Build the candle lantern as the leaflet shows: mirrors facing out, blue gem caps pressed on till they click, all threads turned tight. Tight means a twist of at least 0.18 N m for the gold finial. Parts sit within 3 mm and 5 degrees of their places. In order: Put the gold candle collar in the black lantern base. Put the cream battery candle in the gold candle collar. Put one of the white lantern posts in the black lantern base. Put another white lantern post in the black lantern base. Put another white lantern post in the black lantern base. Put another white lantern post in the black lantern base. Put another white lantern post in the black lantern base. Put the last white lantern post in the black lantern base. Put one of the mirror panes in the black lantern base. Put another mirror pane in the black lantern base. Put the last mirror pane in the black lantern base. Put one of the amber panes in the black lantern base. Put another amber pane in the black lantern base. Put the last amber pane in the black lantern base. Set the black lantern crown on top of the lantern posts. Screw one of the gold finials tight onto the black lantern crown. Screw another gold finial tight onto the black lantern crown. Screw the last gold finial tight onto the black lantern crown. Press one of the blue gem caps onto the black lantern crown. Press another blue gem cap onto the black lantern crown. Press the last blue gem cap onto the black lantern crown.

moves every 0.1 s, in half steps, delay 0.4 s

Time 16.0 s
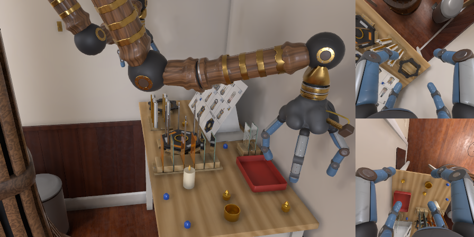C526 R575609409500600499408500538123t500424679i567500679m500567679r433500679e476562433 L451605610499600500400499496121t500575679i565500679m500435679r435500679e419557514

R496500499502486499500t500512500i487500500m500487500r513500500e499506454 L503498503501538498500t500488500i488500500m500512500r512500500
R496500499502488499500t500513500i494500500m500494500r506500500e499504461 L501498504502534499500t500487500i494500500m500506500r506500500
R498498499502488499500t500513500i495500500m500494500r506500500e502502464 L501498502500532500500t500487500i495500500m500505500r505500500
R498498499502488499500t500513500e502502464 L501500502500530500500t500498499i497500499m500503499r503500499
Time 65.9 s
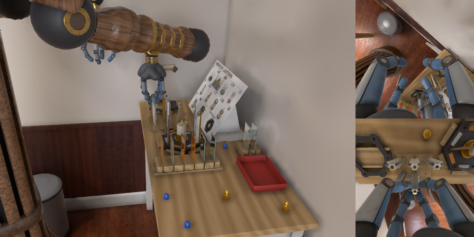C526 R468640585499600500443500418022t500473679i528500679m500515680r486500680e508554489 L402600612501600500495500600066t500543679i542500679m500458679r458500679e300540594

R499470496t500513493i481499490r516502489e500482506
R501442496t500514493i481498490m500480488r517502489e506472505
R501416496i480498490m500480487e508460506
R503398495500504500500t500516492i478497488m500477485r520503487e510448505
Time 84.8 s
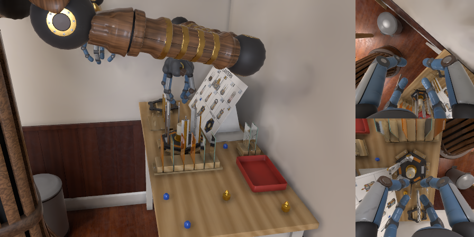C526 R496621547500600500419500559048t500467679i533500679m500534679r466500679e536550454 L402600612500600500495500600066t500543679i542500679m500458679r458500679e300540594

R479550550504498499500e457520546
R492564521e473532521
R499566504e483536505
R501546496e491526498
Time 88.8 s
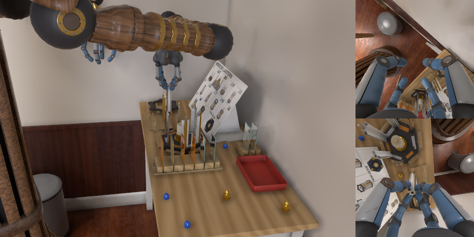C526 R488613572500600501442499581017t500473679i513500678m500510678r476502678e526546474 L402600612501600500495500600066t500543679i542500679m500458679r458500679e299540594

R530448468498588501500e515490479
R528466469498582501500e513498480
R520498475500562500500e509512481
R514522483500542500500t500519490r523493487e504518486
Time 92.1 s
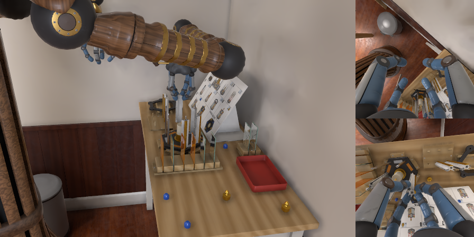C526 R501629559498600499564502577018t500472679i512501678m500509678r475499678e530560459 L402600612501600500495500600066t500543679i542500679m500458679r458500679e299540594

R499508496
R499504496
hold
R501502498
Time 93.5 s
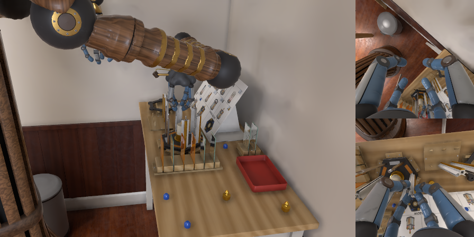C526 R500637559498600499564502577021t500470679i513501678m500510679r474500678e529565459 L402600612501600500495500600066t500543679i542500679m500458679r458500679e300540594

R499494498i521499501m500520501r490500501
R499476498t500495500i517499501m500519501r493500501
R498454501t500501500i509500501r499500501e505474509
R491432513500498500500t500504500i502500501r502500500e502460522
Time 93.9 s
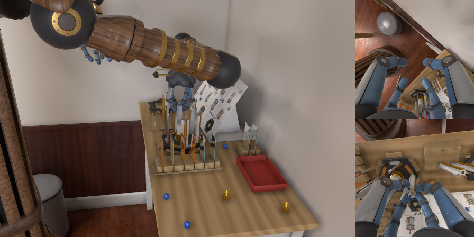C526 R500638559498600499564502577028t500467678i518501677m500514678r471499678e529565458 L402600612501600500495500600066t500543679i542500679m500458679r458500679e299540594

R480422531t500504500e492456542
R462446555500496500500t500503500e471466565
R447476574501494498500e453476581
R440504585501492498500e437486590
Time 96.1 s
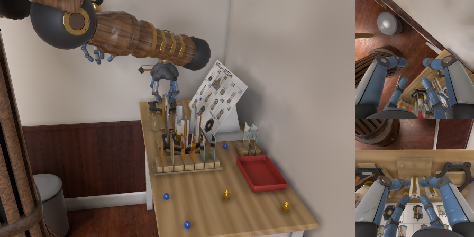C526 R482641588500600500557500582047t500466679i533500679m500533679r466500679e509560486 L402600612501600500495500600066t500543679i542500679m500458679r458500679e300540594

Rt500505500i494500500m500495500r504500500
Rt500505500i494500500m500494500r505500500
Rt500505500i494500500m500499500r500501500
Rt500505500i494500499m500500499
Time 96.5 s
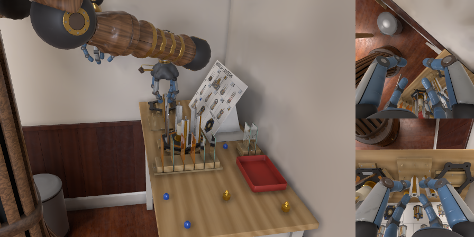C526 R482640587500600500557500582035t500473679i527500679m500528679r471500679e509560486 L402600612501600500495500600066t500543679i542500679m500458679r458500679e300540594

Rt500505500i494500499
Rt500505500i494500499
Rt500505500i495500500
Rt500505500i495500500
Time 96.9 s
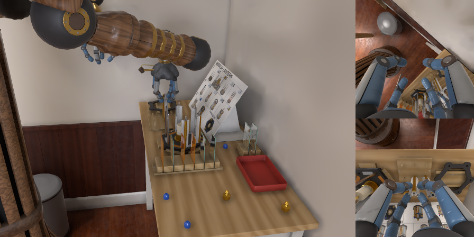C526 R483640587500600500557500582026t500479679i520500679m500525680r472499679e509560486 L402600612501600500495500600066t500543679i542500679m500458679r458500679e300540594

Rt500499500i495500500
Rt500504497i495500497m500494497r506500497
Rt500511493i486499491m500483492r516500492
Rt500518490i479500485m500475487r525500487
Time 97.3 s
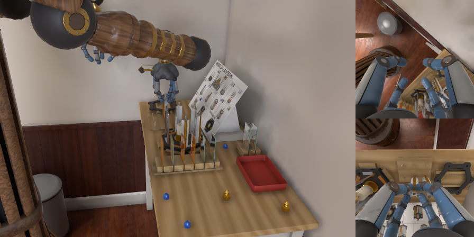C526 R482640587500600500557500582022t500485679i514500679m500526679r471500679e509560486 L402600612501600500495500600066t500543679i542500679m500458679r458500679e300540594

Rt500518490i477500484m499474486r527500486
R499488498t500517490m498475486r526500486
R499468498i478498485
R501442496m497474485
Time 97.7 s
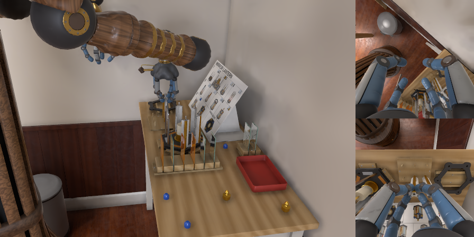C526 R482640587500600500557500582019t500486678i512500678m501525678r473500678e509560486 L402600612501600500495500600066t500543679i542500679m500458679r458500679e300540594

R500420492r525502486
R500408485500498500500e517454501
R501402475500494500500
R504408457498490501500
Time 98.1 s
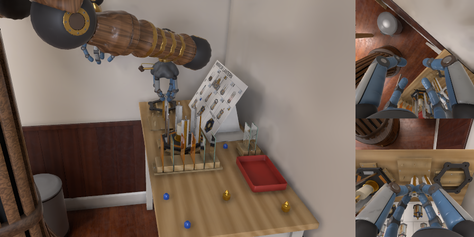C526 R483636588500600501557500582018t500487678i511501677m502524678r474499678e511557486 L402600612501600500495500600066t500543679i542500679m500458679r458500679e300540594

R505416440498486501500m496474485
R509426424498482501500e544476458
R509440410498478501500e549480446
R510454399498476501500e548490438
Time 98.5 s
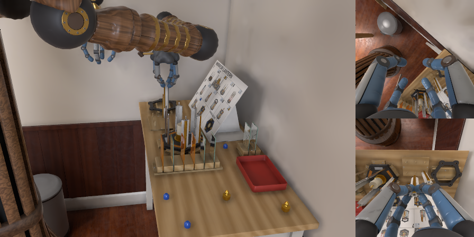C526 R483615584500600501555499584017t500487678i511501677m502524678r474499678e517549482 L402600612501600500495500600066t500543679i542500679m500458679r458500679e300540594

R509464391496474501500e548488431
R509472389496474501500t500516490m495474485r525503486e553462424
R510476386496472501500e549460421
R509478389496472501500e539486422
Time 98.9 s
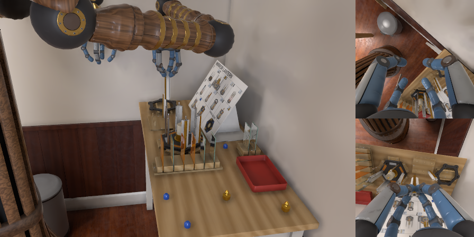C526 R485600566501600502542498591017t500487678i511501677m501524678r474499678e529545469 L402600612501600500495500600066t500543679i542500679m500458679r458500679e299540594

R509482395497476503500e534492423
R508494416497480503500e527472436
R504518443496486501500i479497486m494474485r526504486e517476458
R501526468e506494479
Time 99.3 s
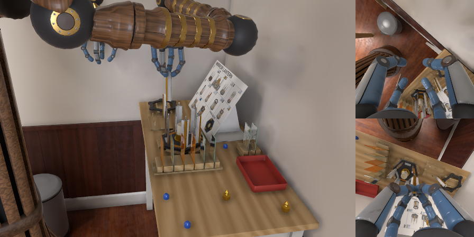C526 R487594542501600502522498597017t500487678i511501677m501525678r473499678e540539450 L402600612501600500495500600066t500543679i542500679m500458679r458500679e299540594

R500520485498498501500e502502493 L499500498
R501508496e500504500
R501502496
hold
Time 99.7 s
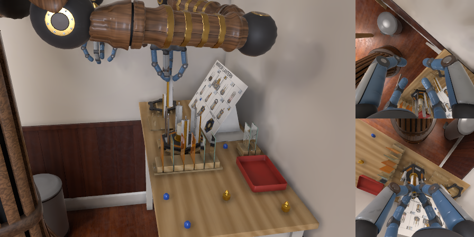C526 R488595526500600501509499600017t500487678i511501677m501525678r473499678e544535439 L402600612501600500495500600066t500543679i542500679m500458679r458500679e299540594

R499500496m493474485r526505485
hold
hold
hold
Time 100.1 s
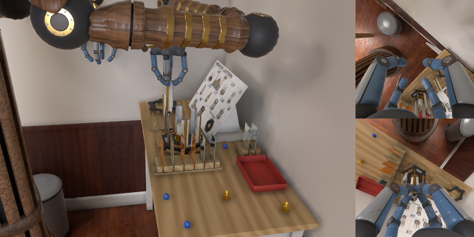C526 R488597526500600501509499600018t500487678i511501677m501525678r473499678e545536438 L402600612501600500495500600066t500543679i542500679m500458679r458500679e299540594

R499500498498502501500
R498502501498504499500
R498508501498504499500
R499512498
R501514496t500515491i480496487r526506486
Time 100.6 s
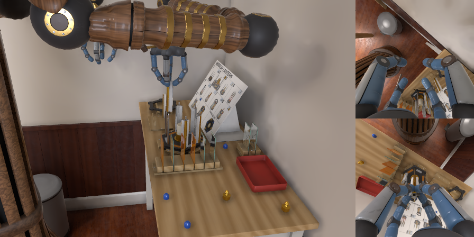C526 R488598526500600500509500600018t500487678i511501677m501525678r473500678e544536439 L402600612501600500495500600066t500543679i542500679m500458679r458500679e299540594

R501512496
R499506496
hold
R499500498
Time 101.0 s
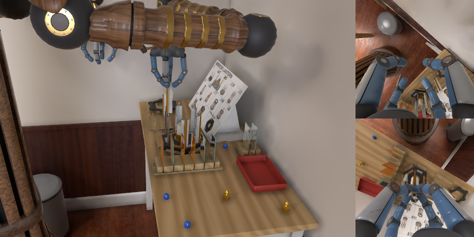C526 R488600526500600498511502599018t500487678i511501677m501525678r473500678e544537440 L402600612501600500495500600066t500543679i542500679m500458679r458500679e299540594

hold
Ri481497487m492474484r527505485
hold
R499510496
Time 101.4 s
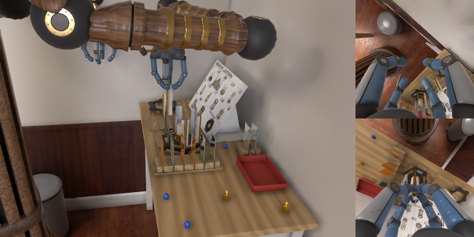C526 R488601526500600499511501599018t500487678i511501677m501525678r473500678e544538440 L402600612501600500495500600066t500543679i542500679m500458679r458500679e299540594

R499530496
R499552496
R501568498e495534497
R501580496e494538495
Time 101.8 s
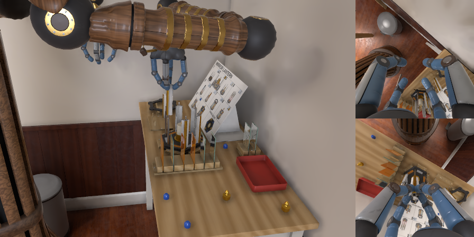C526 R488602527500600499511501599018t500487678i511501677m500525678r473500678e544538440 L402600612501600500495500600066t500543679i542500679m500458679r458500679e299540594

R499582496e493542496
R499578496i482497488e491544497
R499572496e493536496
R499558496e493534496
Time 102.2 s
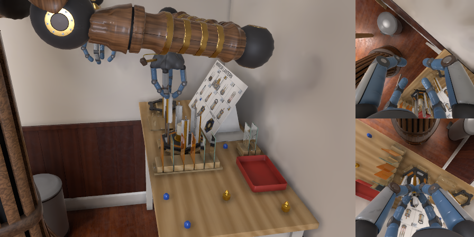C526 R488615526500600498511502599018t500487678i511501677m500525678r473500678e543546439 L402600612501600500495500600066t500543679i542500679m500458679r458500679e300540594

R499536498e494522500
R499520498
R499512496
R499506496
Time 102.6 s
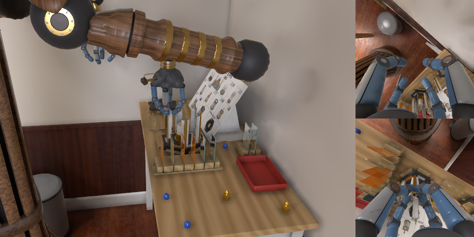C526 R488633526500600498511502599018t500487678i511501677m500525678r473500678e541555438 L402600612501600500495500600066t500543679i542500679m500458679r458500679e299540594

R499502498
Ri483497489m491473484r527506484
hold
hold
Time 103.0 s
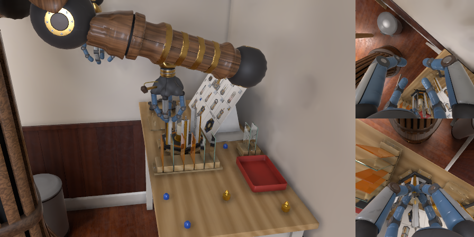C526 R488637526500600498511502599018t500487678i511501677m500525678r473500678e540556438 L402600612501600500495500600066t500543679i542500679m500458679r458500679e299540594

R501500496t500507496i491498495m496486493r514503493
Rt500501500i499500500m500499500r501500500
Rt500499500i501500500m500501500r499500500
R499500498t500498500i501500500m500501500r499500500
Rt500498499i502500499m499501499r498500499
Rt500497499i503500499m499502499r498500499
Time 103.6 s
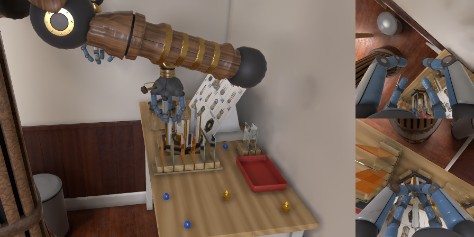C526 R488637526500600499511501599020t500486679i512501678m501526679r472500679e540556438 L402600612501600500495500600066t500543679i542500679m500458679r458500679e300540594

Rt500487500i515499500m499509500r491500500
R499494496t500483501i520499501m499515500r486500500
R499474498i517499502m500511501r490500501
R499452502500498500500t500492501m500504501r496500501
R498426513500494500500i504500501m500498500r502500500e506456521
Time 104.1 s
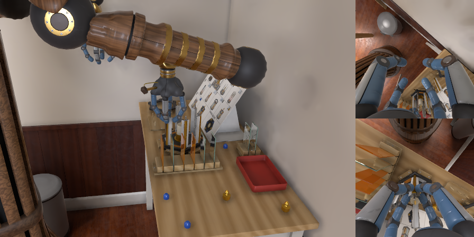C526 R488637526500600499511501599028t500481678i516501677m500529678r468500678e540557438 L402600612501600500495500600066t500543679i542500679m500458679r458500679e300540594

R496414528500488500500t500499500m500496500r504500500
R494436556500476500500m500495500r505500500
R489468583500464500500r505500500
R486494602500456500500r504500500e463484592
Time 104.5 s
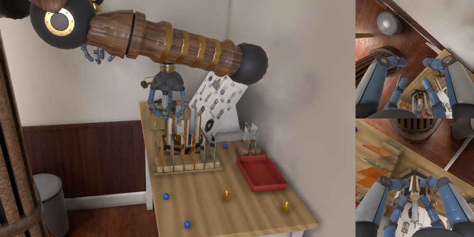C526 R488627528500600499509501600053t500466679i533500679m500539679r459500679e541551440 L402600612501600500495500600066t500543679i542500679m500458679r458500679e299540594

R486508615501450502500e454488597
R485514619502448501500e444494600
R487514619504448499500e439492597
R487512619504448499500e430496596
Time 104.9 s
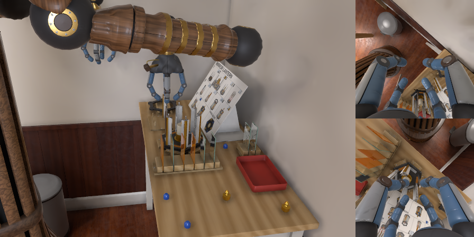C526 R486619545500600498484502599048t500466679i533500679m500534679r465500679e537544456 L402600612500600500495500600066t500543679i542500679m500458679r458500679e300540594

R485512619504450499500e420496597
R486512615504452499500e414498590
R488514606504454499500e409504581
R490530580504464499500e419510564
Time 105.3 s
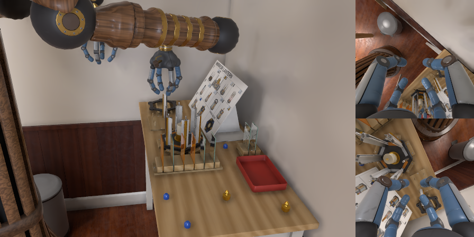C526 R483622573500600498446502584048t500466679i533500679m500534679r466500679e523543478 L402600612500600500495500600066t500543679i542500679m500458679r458500679e300540595

R494548552506476498500
R499562523506488498500
R501568504
R501550496
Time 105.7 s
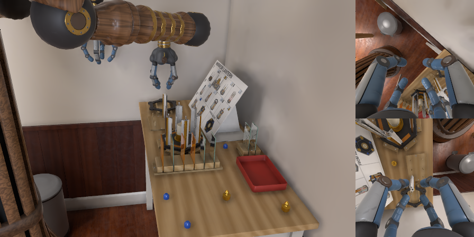C526 R480626596499600497421501561048t500466679i533500679m500534679r466500679e504543496 L402600612500600500495500600066t500543679i542500679m500458679r458500679e300540595

R503524495
hold
hold
R499498496
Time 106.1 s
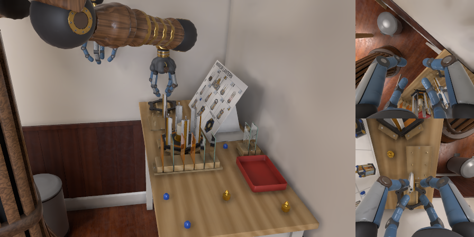C526 R480639600499600499418500557048t500466679i533500679m500534679r466500679e498550499 L402600612500600500495500600066t500543679i542500679m500458679r458500679e300540595

hold
hold
Rt500502500i498500500m500498500r502500500
Rt500505500i495500500m500495500r505500500
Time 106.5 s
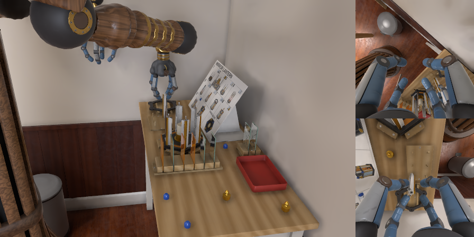C526 R480640600500600500418500557048t500466679i533500679m500534679r466500679e498550498 L402600612501600500495500600066t500543679i542500679m500458679r458500679e300540594

Rm500495500r505500500
Rt500505500i495500500m500495500r505500500
Rt500505500i495500500m500494500r505500500
Rt500505500i495500500m500495500r506500500
Rt500505500i495500500m500494500r506500500
Rt500499500i495500500m500494500r500500499
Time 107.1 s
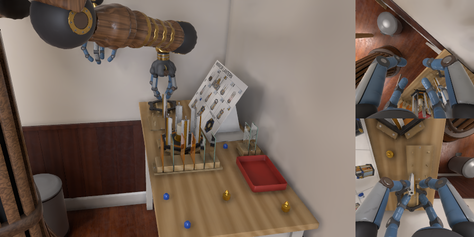C526 R480640600500600500418500557038t500471679i529500679m500529679r470500679e498550498 L402600612501600500495500600066t500543679i542500679m500458679r458500679e300540595

Ri495500500m500494500
R499500496t500499499i494500500m500494500
Ri494500499m500494499
Ri494500500m500494500
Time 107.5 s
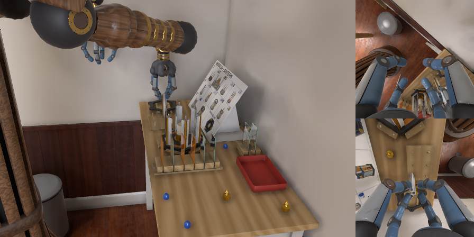C526 R480640600500600500418500557028t500475680i523500679m500523679r473501680e499550498 L402600612501600500495500600066t500543679i542500679m500458679r458500679e300540595

Ri494500500m500494500
Ri495500500m500494500
Ri494500499m500499499
Rt500506497i491500495m500490494r508500496
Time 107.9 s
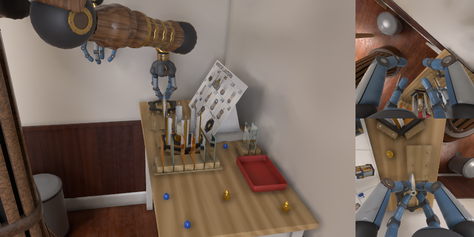C526 R480641600500600500418500557023t500473679i517500679m500516679r472501679e498550498 L402600612501600500495500600066t500543679i542500679m500458679r458500679e300540594

Rt500514494i483500489m501481488r518500491
Rt500519490i475500482m501473482r527500485
R499494496r526499486
R499478496i477501484
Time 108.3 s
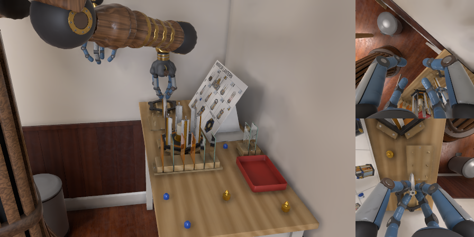C526 R480640600500600500418500557021t500473679i513500680m499514679r472500679e498550498 L402600612501600500495500600066t500543679i542500679m500458679r458500679e300540595

R499458496i478502485r524496487e500476508
R500434494e508462506
R499414488500502500500e516460497
R501406468500508500500e533458486
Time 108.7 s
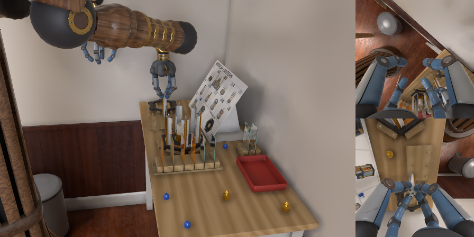C526 R480639600500600500418500557018t500475678i511499678m499512678r474502678e499550498 L402600612501600500495500600066t500543679i542500679m500458679r458500679e300540595

R505412446500514500500e551460468
R508426422499520502500e562474450
R509438403499526502500i478503485r524495487e569478438
R509446397499528502500e566480434
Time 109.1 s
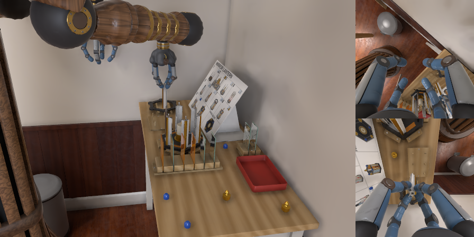C526 R480622597501600500420500560017t500475678i511499678m499512678r474502678e506540495 L402600612501600500495500600066t500543679i542500679m500458679r458500679e300540594

R509448395496528501500e558484435
R507446398496528501500m502476484r525494486e552486435
R507448398497528503500e549482433
R507454404497526503500
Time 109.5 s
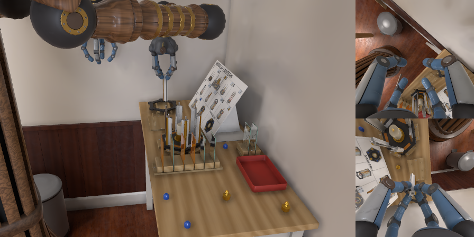C526 R482607578501600501432499573018t500475678i511499678m499512678r474502678e522534480 L402600612501600500495500600066t500543679i542500679m500458679r458500679e300540594

R508462414496522501500
R507484438496518501500
R502512458496512501500
R500520479
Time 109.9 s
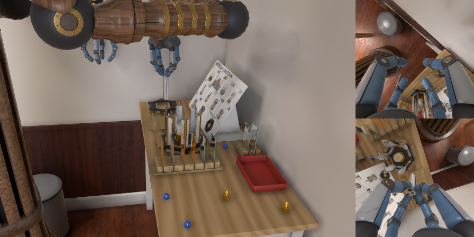C526 R483597556500600501449499586018t500475678i511499678m499512678r474501678e534530464 L402600612501600500495500600066t500543679i542500679m500458679r458500679e299540594

R500512492
hold
R499500496t499518490m503476485r525493487
hold
